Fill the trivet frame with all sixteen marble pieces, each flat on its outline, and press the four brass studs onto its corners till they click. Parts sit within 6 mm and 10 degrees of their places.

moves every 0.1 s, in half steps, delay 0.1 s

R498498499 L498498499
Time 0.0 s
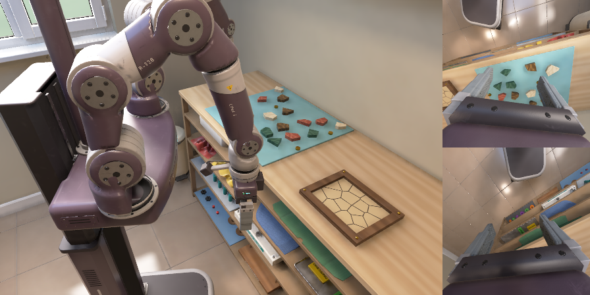C537 R504654382500600500492500600094e477532374 L495637525500600500493500600094e463528490

R494494490500502500500 L493498492500498500500
R490486478500504500500 L489498480500496500500
R481472452500508500500 L478498458500492500500
R468458419500514500500 L467498433500486500500
R460450397500520500500 L457498413501482498500
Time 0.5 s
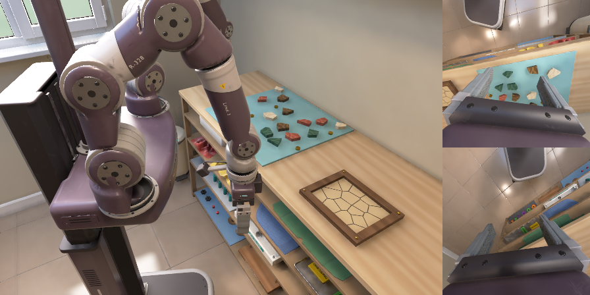C537 R501649372500600500499500600094e470528368 L491637517500600500487500599094e460525485

R454452386500522500500 L453498404501480498500
R455460389499520502500 L453498404500480500500
R458468396496520502500 L457500411497480501500
R470478416496516502500 L466500430497484501500
R478490446496510502500 L477500455497490501500
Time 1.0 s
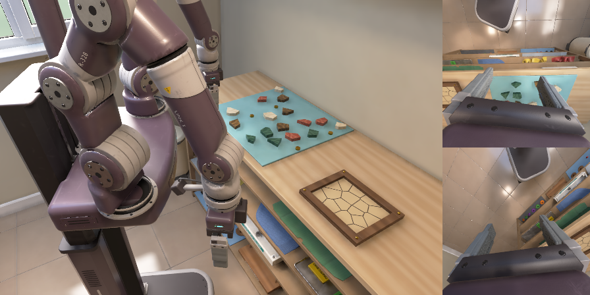C537 R491639344501600502517498599094e457522358 L480637493501600501469499595094e451520472

R488496472e513488485 L490500478e492498491
R496498491497502501500
hold
hold
hold
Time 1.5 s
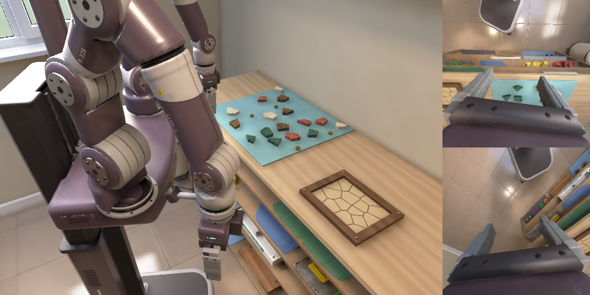C537 R489639341500600501519499598094e458520356 L479637490500600500467500595094e450519470

hold
L498498499
R498498499
hold
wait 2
B501501497
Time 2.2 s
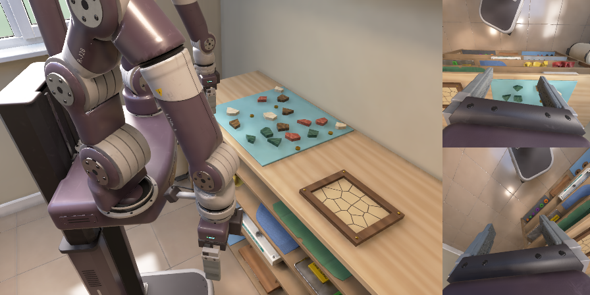C537 R489638341500600500519500598094e458520356 L479637490500600500467500595094e450519470

B502503490
L500498500 B504506481
B506509471
B509512461
B511515452
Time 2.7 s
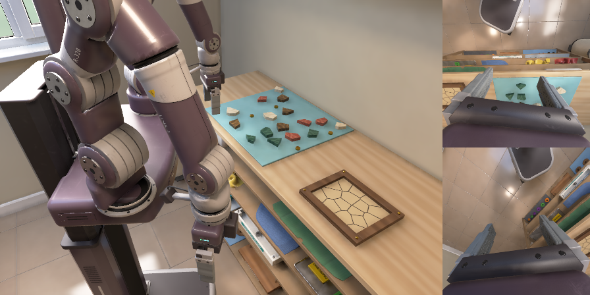C537 R486638339500600500526499597094e456520357 L486637489500600500474500597094e457519471

B512517444
B514519437
B516521431
B517522427
B518523423
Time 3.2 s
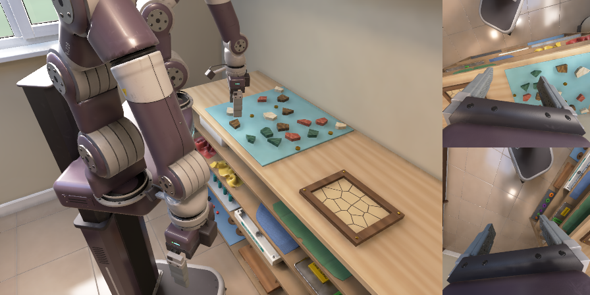C537 R474638337501600500550499587094e449520361 L512637481500600500500500600094e478519472

B518524421
B518524419
B518524420
B519524420
B518523424
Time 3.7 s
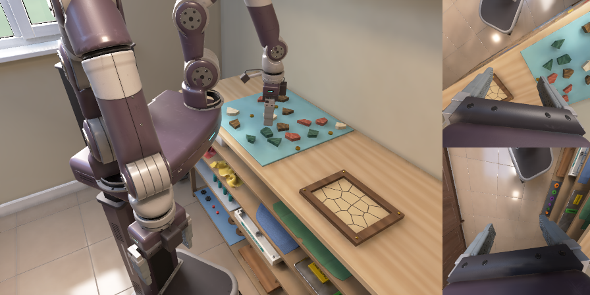C537 R461638337501600500571500570094e443520368 L537637466500600500527500596094e504519465

R499500497 B517522428
B515520433
B513518439
B512516446
B510514455
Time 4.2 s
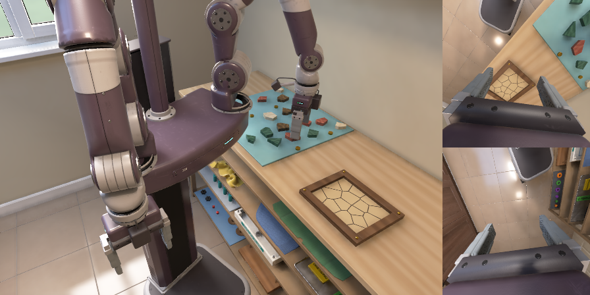C537 R449638341500600500587500550094e440520375 L556637446500600500551500586094e522519454

B508511463
B506509472
B504506483
B502502493
hold
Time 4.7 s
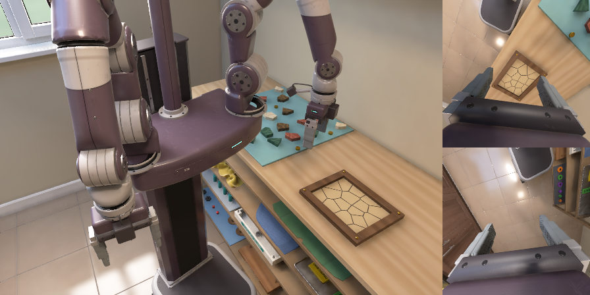C537 R445638343500600500592500540094e439520377 L562637437500600500560500580094e529519449

hold
hold
hold
hold
R500502500 L500504500
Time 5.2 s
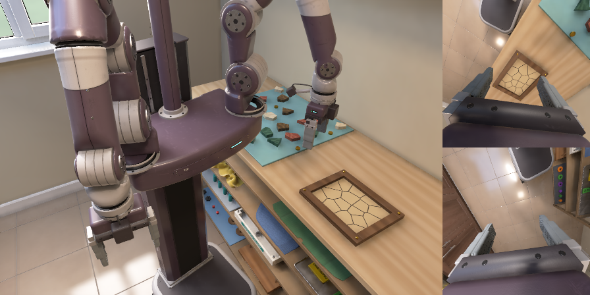C537 R444639343500600500592500540094e439520377 L562637436500600500560500580094e529519449

R500516500e500516500 L500516500e500516500
R499532502e499534502 L499530502e497534501
R499542502e499542502 L499540502e497542501
R500538500e499540502 L500540500e500540500
R500530500e500534504 L500532500e497534501
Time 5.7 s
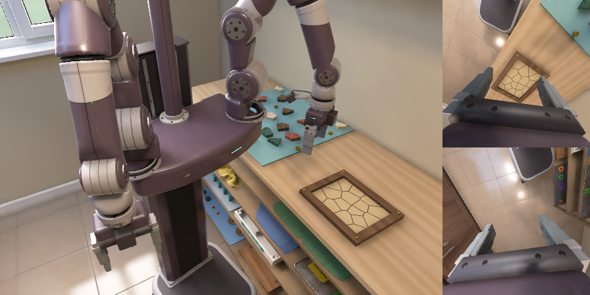C537 R444646343500600500592500540094e439528377 L562644437500600500560500580094e529527449

R500514500e500518504 L500514500e496518502
hold
hold
hold
hold
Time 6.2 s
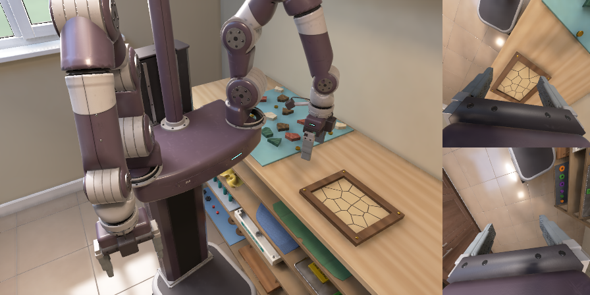C537 R444649343500600500592500540094e439530377 L562647436500600500560500580094e529530449

L515502497500508500500
L536504493500518500500
L572512486500536500500
L604520479500550500500
L601532480500548500500
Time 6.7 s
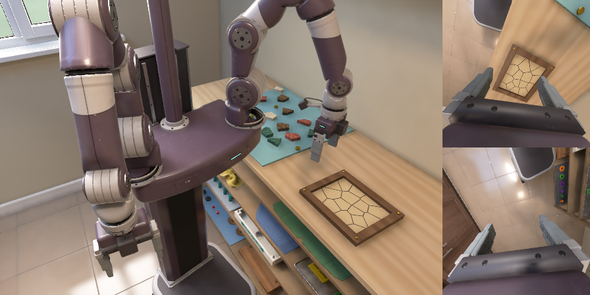C537 R444649343501600500592499540094e439530377 L576650434499600500578501563094e541534446

L583538483501540498500
L547530490499524497500
L515518497
L501508503
L496502502501500498500
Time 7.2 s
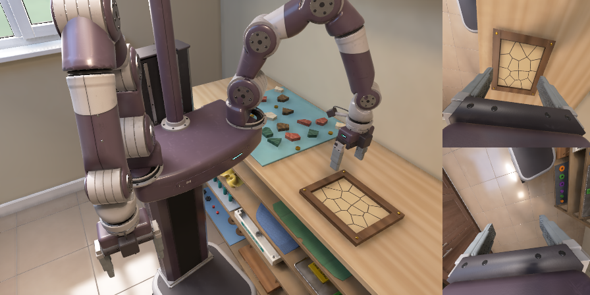C537 R445649343500600500592500540094e439530377 L588657431499600500588501547094e552541443

hold
L500498500
hold
hold
L497498514500496500500
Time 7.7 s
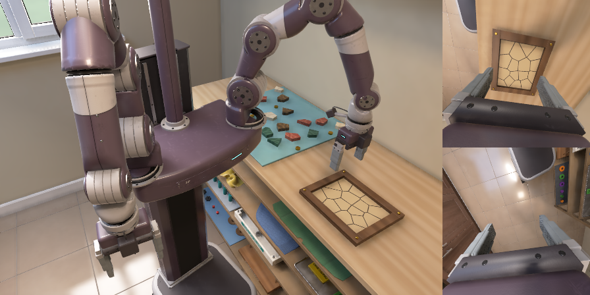C537 R445649343500600500592500540094e439531377 L588657431500600500588500547094e552541443

L493496533500492500500
L488494565500484500500
L486492593500478500500
L482490612500472500500
L483490619501470498500
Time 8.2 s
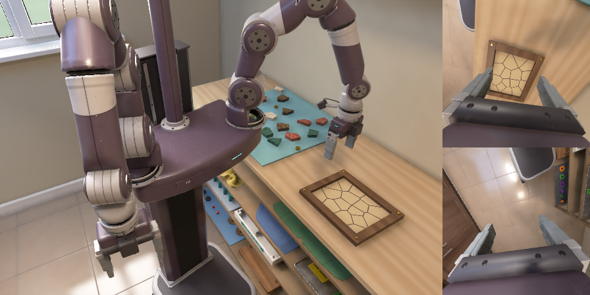C537 R444649343500600500592500540094e439531377 L585656450500600499579501561094e549538453

L482490621503470499500
L482490621502470501500
L482490621503470502500
L482490621504470500500
L481490623504468500500
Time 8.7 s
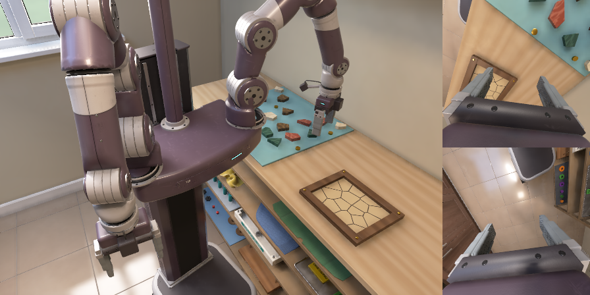C537 R444649343500600500592500540094e439531377 L580653482500600499560501580094e545537469

L482492624502468501500
L482492621502470501500
L482492621504470500500
L483492622504470500500
L482492621503470502500
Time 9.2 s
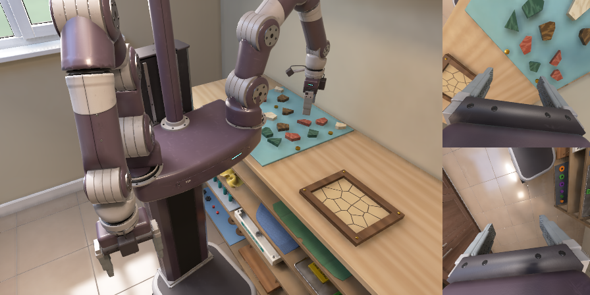C537 R444649343501600500592500540094e439531377 L575652515501600499534501594094e542540486

L482494621503470502500
L483494619503470502500
L483494615502470501500
L484496604503474499500
L489498576504482500500
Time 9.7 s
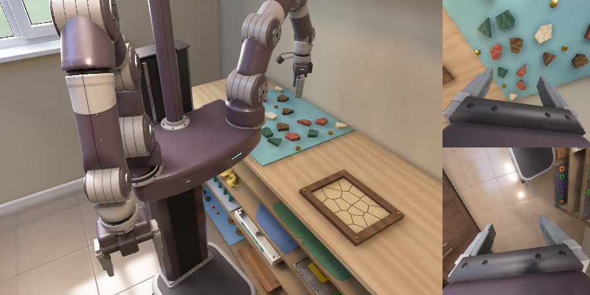C537 R444649343501600500592500540094e439531377 L570651546500600498508502600094e541548502

L492498546504488500500
L496496519
hold
hold
L501498498500500500500
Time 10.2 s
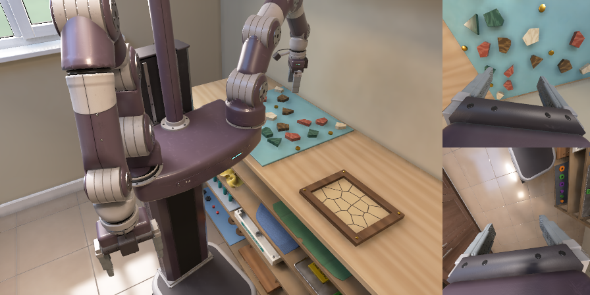C537 R444649343500600500592500540094e439531377 L569651552500600500503500600094e540550505

hold
hold
L499498497
hold
L500498496
L499498495
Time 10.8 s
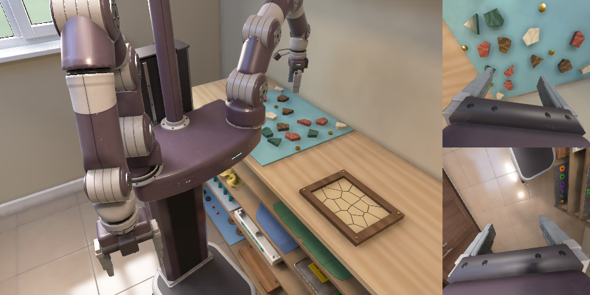C537 R444649343500600500592500540094e439531377 L569651552500600500503500600094e541550505

L499498495
hold
hold
hold
L490498497500498500500
L477498496500494500500
